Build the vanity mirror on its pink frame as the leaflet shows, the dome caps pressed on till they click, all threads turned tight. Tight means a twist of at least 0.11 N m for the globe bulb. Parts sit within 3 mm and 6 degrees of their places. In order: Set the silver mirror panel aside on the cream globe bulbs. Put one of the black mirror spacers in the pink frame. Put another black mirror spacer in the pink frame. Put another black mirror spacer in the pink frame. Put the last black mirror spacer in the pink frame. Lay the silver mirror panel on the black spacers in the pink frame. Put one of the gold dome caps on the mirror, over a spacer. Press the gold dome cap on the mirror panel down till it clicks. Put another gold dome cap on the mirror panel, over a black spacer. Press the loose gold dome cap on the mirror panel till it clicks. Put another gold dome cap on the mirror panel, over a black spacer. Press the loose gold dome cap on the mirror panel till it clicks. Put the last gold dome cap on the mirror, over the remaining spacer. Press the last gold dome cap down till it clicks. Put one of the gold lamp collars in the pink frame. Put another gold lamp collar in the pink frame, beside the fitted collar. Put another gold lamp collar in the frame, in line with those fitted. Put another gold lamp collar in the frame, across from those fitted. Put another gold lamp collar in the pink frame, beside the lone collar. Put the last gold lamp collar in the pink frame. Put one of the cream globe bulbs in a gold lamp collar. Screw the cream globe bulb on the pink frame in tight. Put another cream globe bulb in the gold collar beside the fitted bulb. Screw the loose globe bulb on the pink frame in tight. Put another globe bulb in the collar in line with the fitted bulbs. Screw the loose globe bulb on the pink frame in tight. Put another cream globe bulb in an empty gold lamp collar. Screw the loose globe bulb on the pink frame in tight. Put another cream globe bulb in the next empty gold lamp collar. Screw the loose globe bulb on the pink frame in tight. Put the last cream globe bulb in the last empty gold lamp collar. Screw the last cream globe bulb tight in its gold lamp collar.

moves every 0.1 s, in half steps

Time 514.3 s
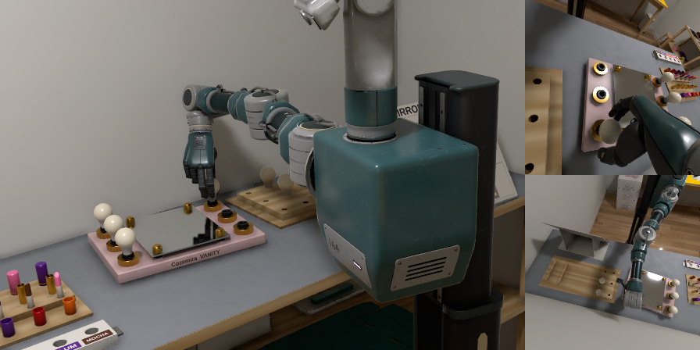C519 R462643665503597525492526404058t515510625i524583625m506583625r490540566l479539560e503585610

hold
Rt500504500i500495500m500495500
Rt500505500
Ri500495500m500495500
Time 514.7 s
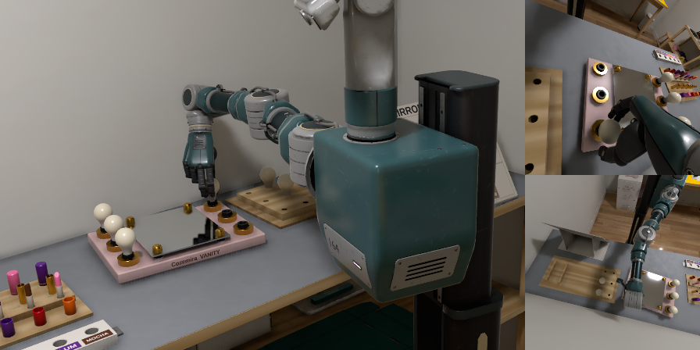C519 R462643665503597526492526404050t515513625i524579625m506579626r490540566l479539560e503585610

Rt500504500i500495500m500495500
Rt500504500i500495500m500495500
Rt500504500i500495500m500495500
Rt500504500i500495500m500495500
Rt500504500i500495500m500499500
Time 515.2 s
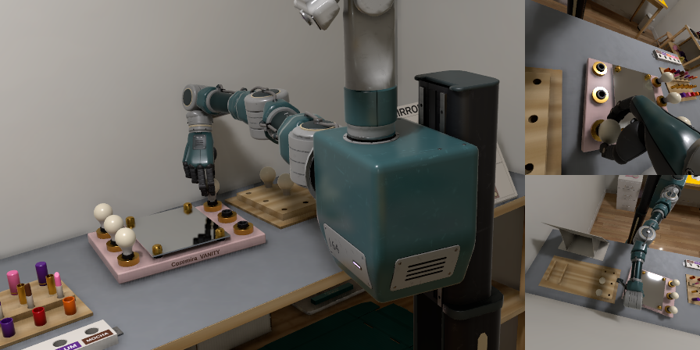C519 R462643665503597526492526404040t515518625i524573625m506573626r490540566l479539560e503585610

Rt500505500i500501500
Rt500507498i499497499m500495498l500500499
Rt501516496i499492498m500490497r500500497l500500498
Rt502524494i498487497m499486495l501500497
R503498492500508500500r500500497
R503496492500528500500i498487497m499487496r500500497l501500497
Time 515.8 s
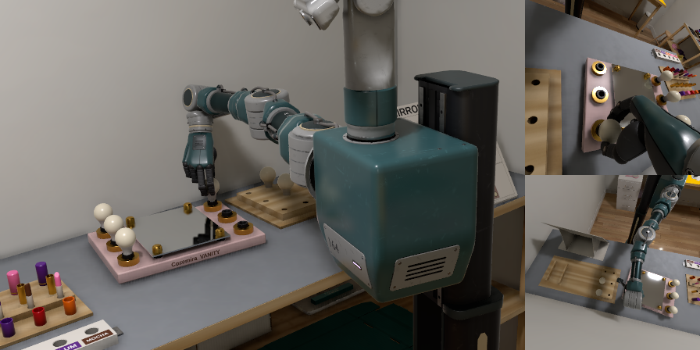C519 R462643665504597525488526404036t515521624i523572625m506572625r490540563l480539557e503585610

R501496494500556500500t502523494r500500497
R499498494500590500500r500500497l500500497
R498498496500612502500
R500496498500620502500t502524494r500501497l500500498
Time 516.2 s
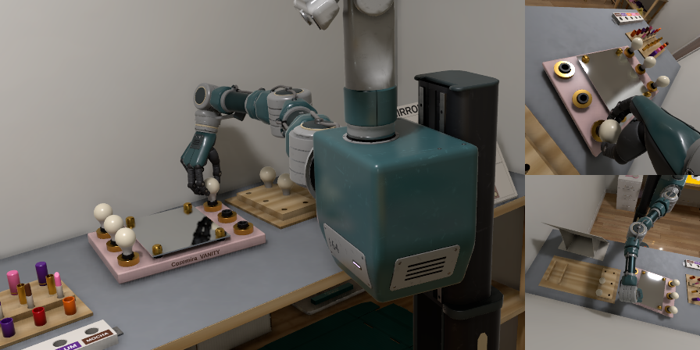C519 R462643665516597520441526423036t514520624i523571625m505571625r490540560l479539554e515586612

R500496498500622500500
R500498500502624500500
R500498500502622500500t504524494r499501498l500501499
R502496500502618502500
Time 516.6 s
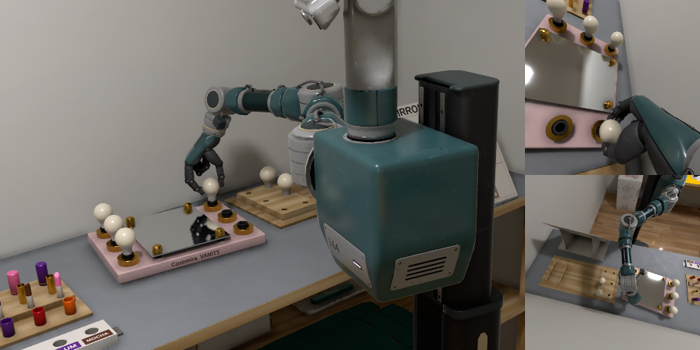C519 R461644665526597499403526504036t513521624i523571625m505572625r490541557l479539552e532584612

R502498500500612500500
R504498500500610500500r500501499l500501499
R504498498500608500500
R506498499502608500500
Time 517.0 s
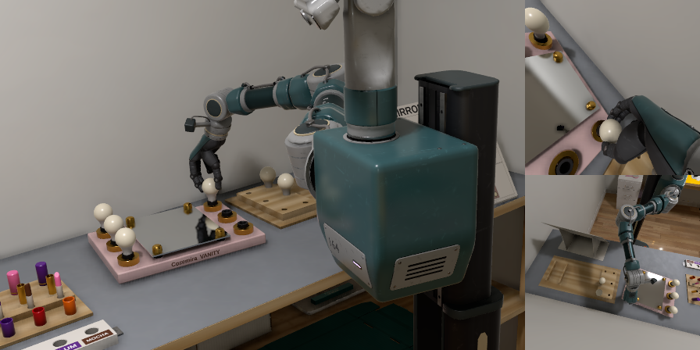C519 R462644665517597482432525569036t514522624i523572625m505573625r490542556l478541551e538575611

R506498497500606498500
R506498497500610498500
R506498497500616498500
R506498497500620498500
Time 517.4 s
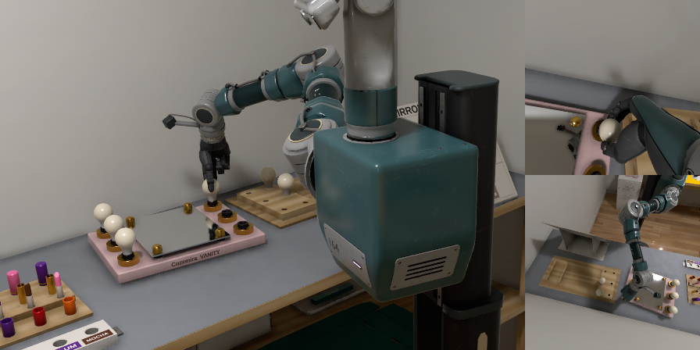C519 R462644664499597475501525597036t515522624i523573625m506573626r490542556l478541551e533566610

R507498495500622498500
R507498495500624498500e437518506
R507498495500624498500
R505498492498624498500
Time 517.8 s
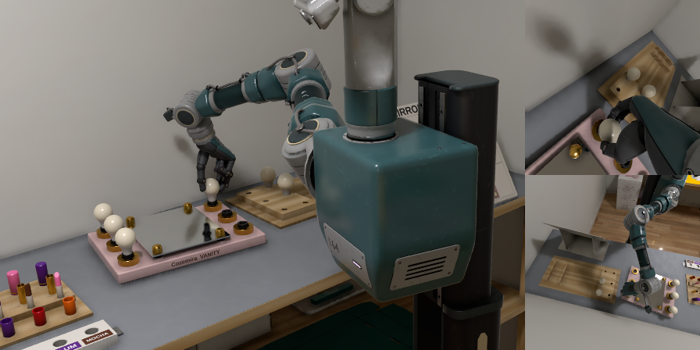C519 R462644665481597485574525563036t516522624i524572625m506572625r490542556l478541551e523567611

R505498492498622498500
R503498492500622498500
R503498490500622498500
R503498490500612500500
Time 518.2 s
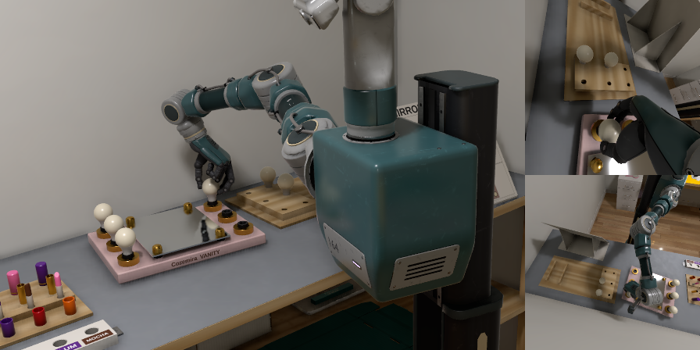C519 R462644665476597504596524486036t516521624i524572625m506572625r490542556l478541551e510573611

R503498492500596500500
R503496492500568500500t500523494r500501499l500501500
R503496494500534500500
hold
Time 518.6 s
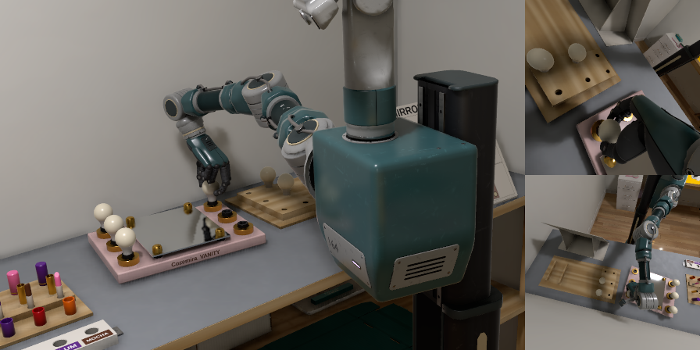C519 R462644665480597514583524449036t516521624i523571625m506571625r490543556l478542551e505577610

hold
Rt500518496i499491498m500491497
Rt500506499i500497499m500497499
R502496496500496500500t500499500i500501500m500501500
R502496496500492500500t500499500i500502500
R502498496502482500500t500499500i500502500m500502500
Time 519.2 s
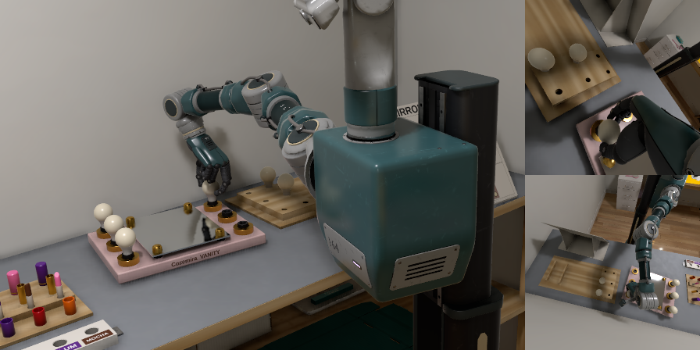C519 R462644664480597513584524452040t516518625i524574625m506573626r490543556l478542551e504577610

R504498498502468500500t500499500i500502500m500502500
R504498500500454500500t500495500i500505500m500506500r500499501l500499501
R502498500500446500500t499491500i500509501m500510500r500499502l500500503
R502498498500448500500r500499505l500499504
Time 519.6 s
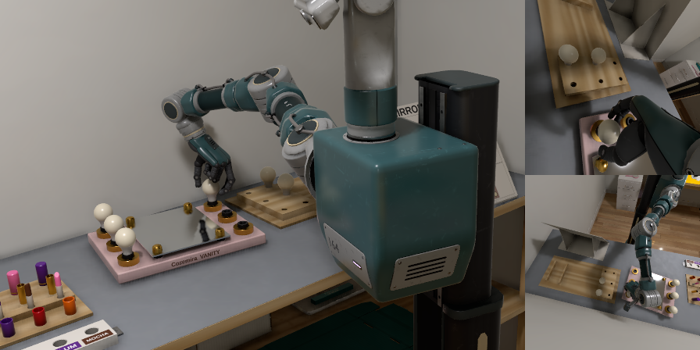C519 R462644665477597506595524481054t515512625i524581626m506581626r490542557l478541553e508575610

R502500498500458500500t500496500i500504500m501505500r500499504l501497504
R502500498500476500500r500499507l501498505
Rt500501500
Ri500501500r500499504
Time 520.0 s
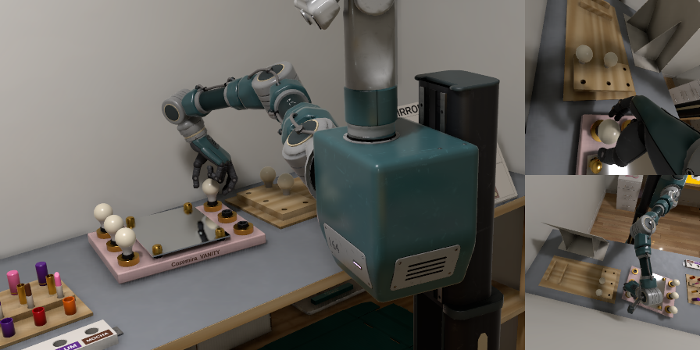C519 R462644664476597502597524495058t515510625i524583625m506583626r490541564l478539558e510573611

Rr500500502l501500502
hold
Rl500500501
hold
R502498498
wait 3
Rt500505500i500495500m500495500
hold
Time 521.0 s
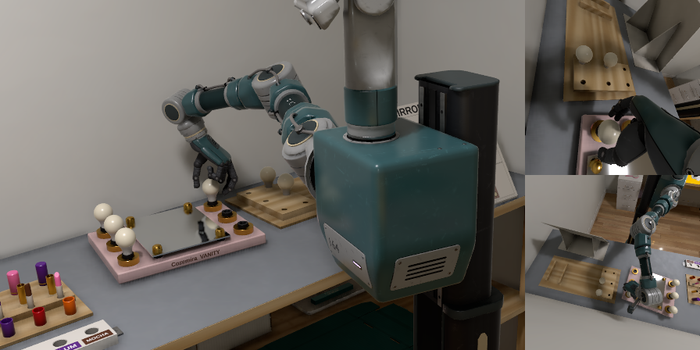C519 R463644665476597502597524495057t515511625i524583626m506583626r490541566l478539560e510573611

Ri500495500m500494500
Rt500504500i500495500m500494500
Rt500504500i500495500m500494500
Rt500504500i500494500m500494500
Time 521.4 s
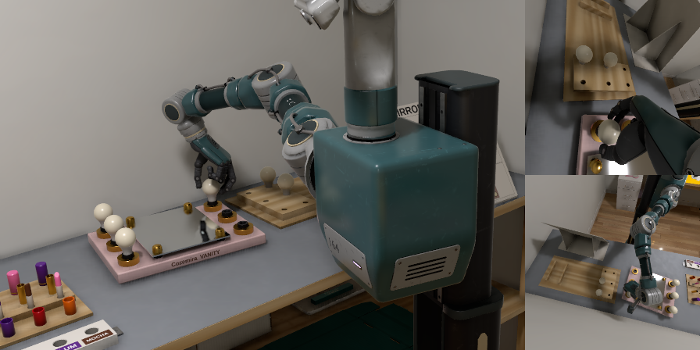C519 R463644665476597502597524495043t515516625i524576626m506575626r490541566l478539560e510573611

Rt500504500i500494500m500494500
Rt500499500i500494500m500494500
Rt500502499i500499499m500499499
Rt500511498i499495499m500496498r500500499l501500499
Rt501522496i499492498m500492497r500500497l501500497
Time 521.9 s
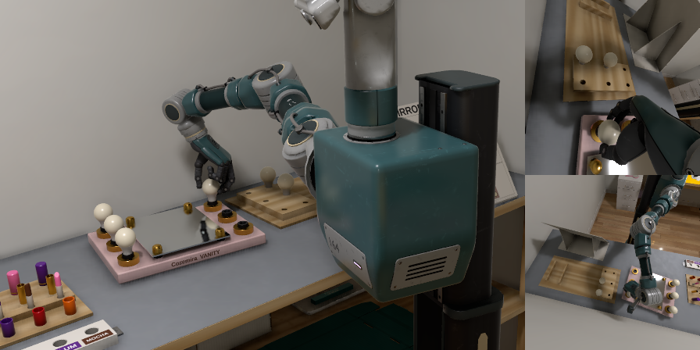C519 R463644665476597502597524495038t515518624i524571625m506571625r490541566l479539560e510573611

Rt502526494i498488497m499488496
R502498496500510500500r500500497l501500497
R502498498500532500500t502525494i498486497m499487496r500500497l501500497
R500498498500550500500i499487497
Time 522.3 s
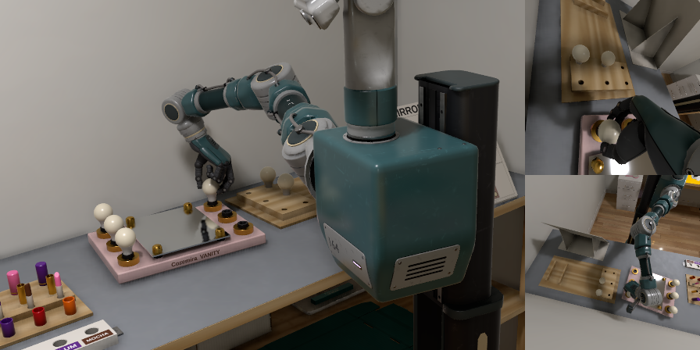C519 R462644665476597503597524490036t515520624i523571625m506570625r490540562l479539556e509574610

R500498496502554500500r500500497l500500498
R500498496502548500500t504525494r500500497l500500498
R500498496500542500500
R502498498500530500500
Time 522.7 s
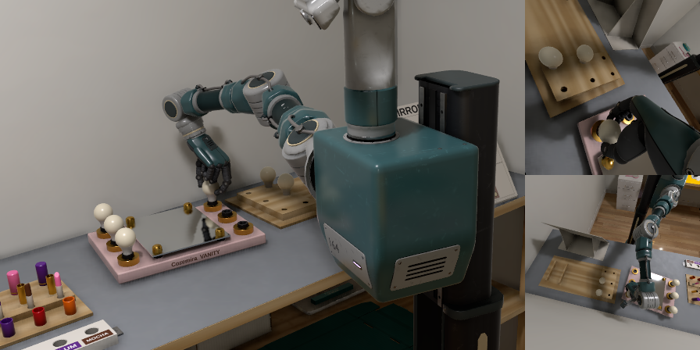C519 R462644665479597512588524458035t514520624i524571625m506570625r491540559l479539553e504577610

R502498498r499501498l500501499
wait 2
Rt502513498i499493499m500493498
Rt501500500i500499500m500499500r501499501l500499501
Rt500499500i500501500m500501500
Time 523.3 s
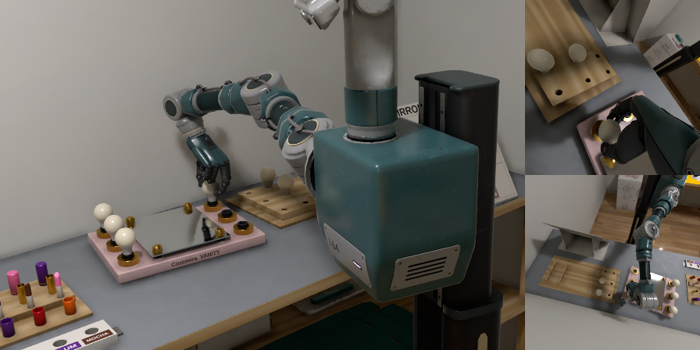C519 R462644665480597514583524450037t514519624i524571626m506571626r490541557l479540552e504577610

R502498498500494500500t500499500i500502500m500501500
R502498498500482500500t500498500i500502500m500502500
R504498498500468500500t500498500i500502500m500502500
R504498498500454502500t501493500i500508500m500510499r500500502l501500502
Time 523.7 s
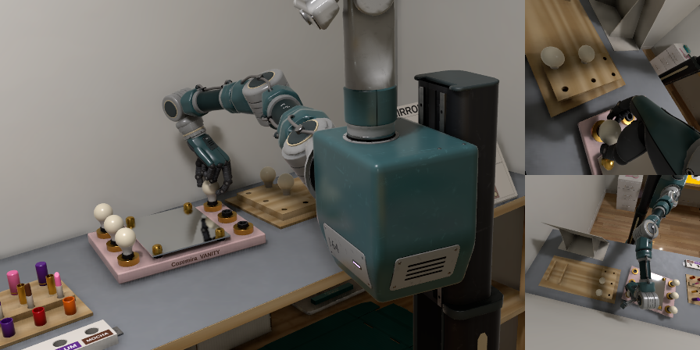C519 R462644665478597510590524463043t514516624i524574626m505574626r491540558l478539553e505576610

R502498498500446502500t501493500i500509500m501511499l501500503
R502498498500448500500m501508500r499501505l501499503
R502498498502458500500r499500504l500500502
R502500498500476500500l500500502
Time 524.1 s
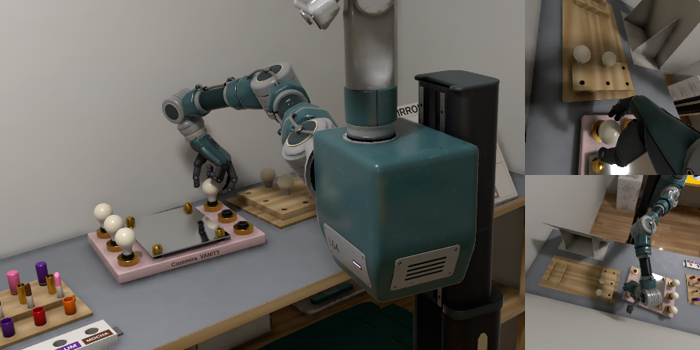C519 R463644665476597502597524494058t515510625i524583626m506584626r490540563l479539556e509573611

Rr500500502l500500502
Rr500500502
Rr500500502l500500502
R500498496
Rt500505500i499495500m500494500
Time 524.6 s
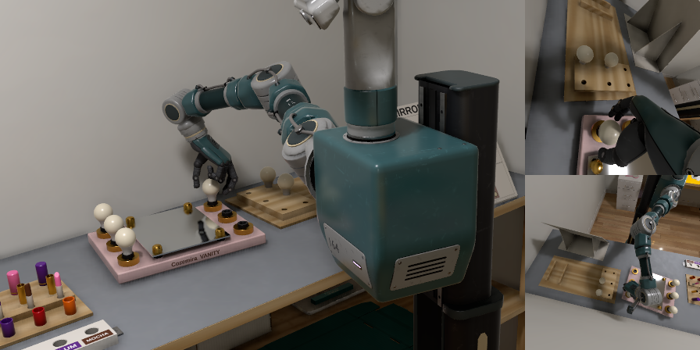C519 R462644665476597501597524495058t515510624i524583626m506584626r490540565l479538559e510573611

hold
Rt500505500i500495500m500494500
Rt500504500i500495500m500494500
Rt500504500i500494500m500494500
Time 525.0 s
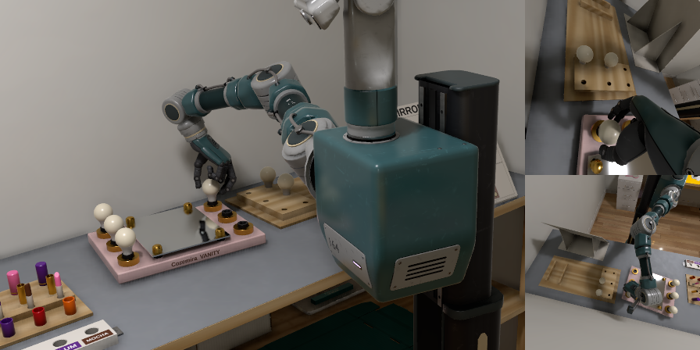C519 R462644665476597501597524495046t515515625i524577626m506576626r490540566l479539559e510573611

Rt500504500i500494500m500494500
Rt500504500i500494500m500494500
Rt500500499i500498499m500498499
Rt501510499i499494499m500495498r500500499l500501499
Rt502519496i499491497m500491496r500500497l501501498
Rt502525494i499487497m499488496l501501497
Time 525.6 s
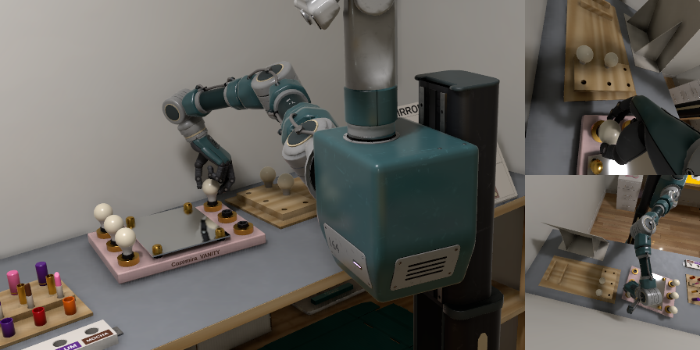C519 R463644665476597501597524495038t515519624i524572625m507571625r490540565l479539558e510573611

Rr500500497
R500496496502512500500t502524494i498486497m499487496r500500497l500500498
R500496496502532500500r500500497l500500498
R498496496500548500500r500500497l500500498
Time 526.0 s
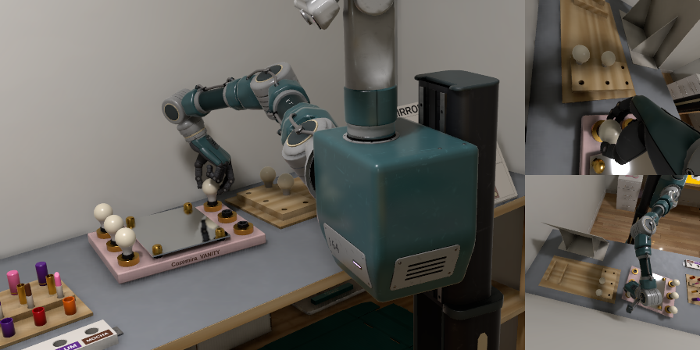C519 R462644665476597505596524486036t515520624i524571625m506571625r490540561l479540555e509573610

R498496496500554500500
R499496494500550500500r500501497l500501498
R501496494500542500500
R500496496500528500500
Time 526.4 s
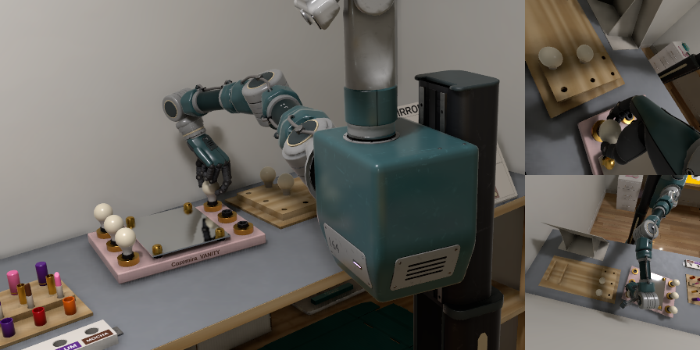C519 R462644665479597512586524455036t515520624i524571626m506571626r490541558l478541553e504577610

R500496496500514500500r500501499l500501498
hold
hold
Rt501517497i499489498m500489497
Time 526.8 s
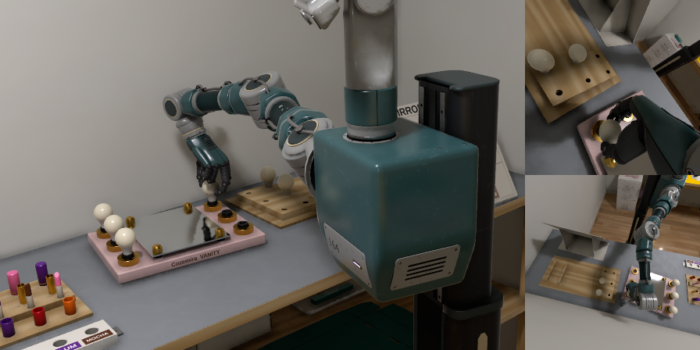C519 R462644665481597513583524449036t515520624i524571626m506572626r490541557l478542551e503577610

R500496496502498502500t500506499i500496499m500496499
Rt500499500i500501500m500501500l500500501
R500498498500494502500t500499500m500501500
R502498498500482500500t500498500i499501500m500501500
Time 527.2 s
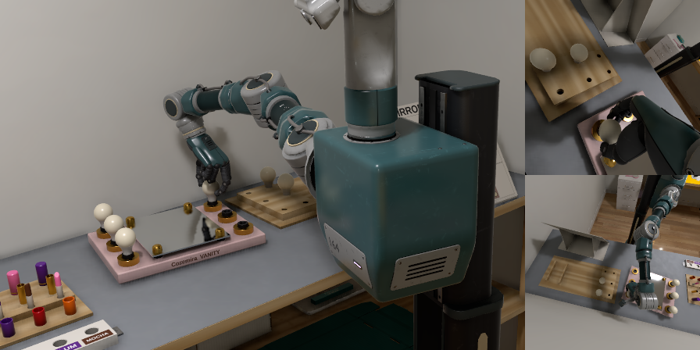C519 R462644665479597513584524452040t515519624i524574626m506574626r490542557l478542552e504577610

R502498498500464500500t500498500i499502500m500502500
R504498500500430500500t500494500i500506500m500506500r500499502l500499501
R502498502500396500500t500491500i500510499m500510499r500500503e538480504
R502498502502378500500t500493500i500508499m501508499r500499503l501498503
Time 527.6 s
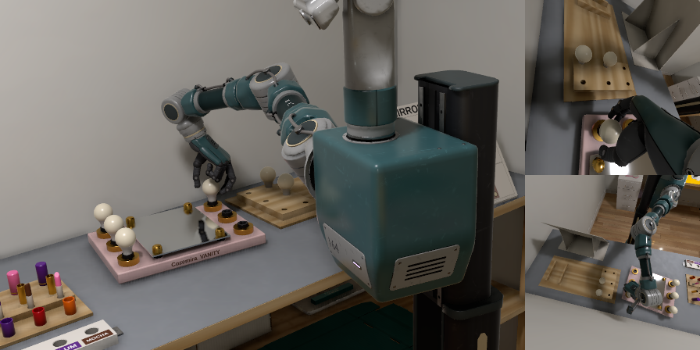C519 R462644665476597500597524503054t515512624i524582625m506582626r490541559l478541553e509573610

R502498502500374500500i500504500m501504499r499501505l501499503
R500498502500374500500t500499500r500499505l501498503
R498498500500374500500r500499504l501499503
R496498500500376500500r500499503
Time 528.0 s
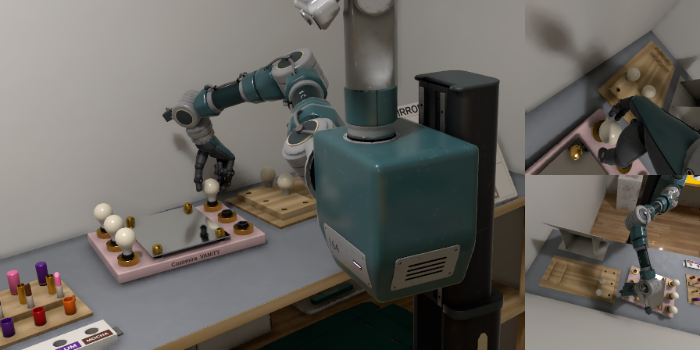C519 R462644665483597482567524570059t515510624i524584626m506584625r490540564l479539556e521567611

R496498500500378500500l500500502
R496498500500392500500e546510500
R498498498500412500500l500500501
R498500498502448500500l500500501
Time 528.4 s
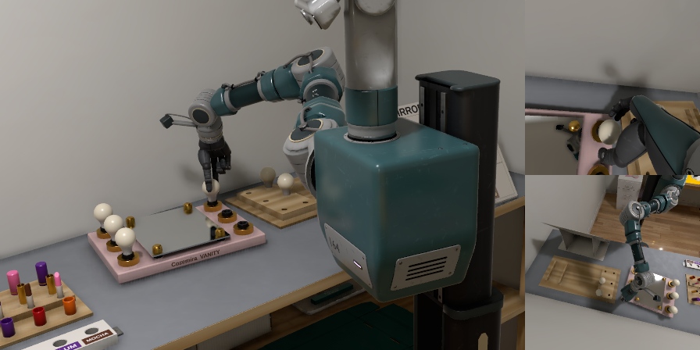C519 R462644665502597475496525597059t515510624i524584626m507584625r490540566l479538558e531567610

R500500496502480500500
R500498496l500501501
hold
hold
Rt500506500i500495500m500495500
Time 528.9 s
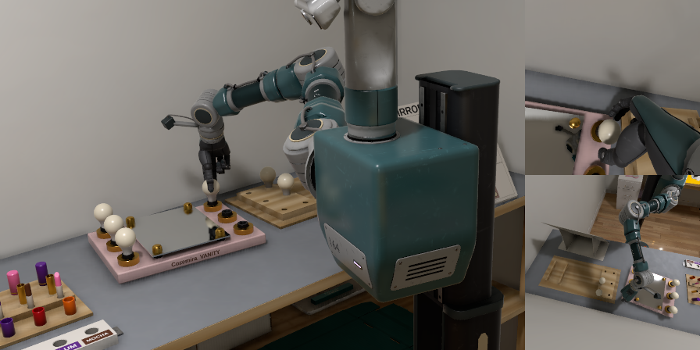C519 R462644665502597476492524597059t515510624i524584626m507584625r490540566l478539560e532567610

hold
Ri500495500m500495500
Rt500504500i500495500m500495500
Rt500504500i500495500m500495500
